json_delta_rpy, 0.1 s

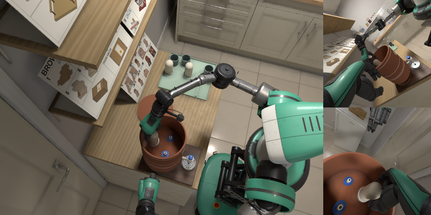R 556 60 321, -1 -2 -100, 39 92 -2, 36, tips 15 11 124, 15 82 126, 7 43 74, -10 40 66, -21 39 60. L 485 297 389, 19 -25 -95, -4 97 -26, 24, tips 15 -27 124, 23 -67 125, 6 -66 125, -10 -40 66, -22 -40 59. Base. Camera 382 484 1556, 13 -42 -90, -96 -29 0

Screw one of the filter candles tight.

{"right": {"rotation": {"roll": 0.1, "pitch": -0.1, "yaw": 9.0}, "grip": 0.30, "thumb": {"thumb_x": 0.4, "thumb_y": 1.7, "thumb_z": 0.0}, "index": {"index_x": 0.0, "index_y": -1.5, "index_z": 0.0}}}
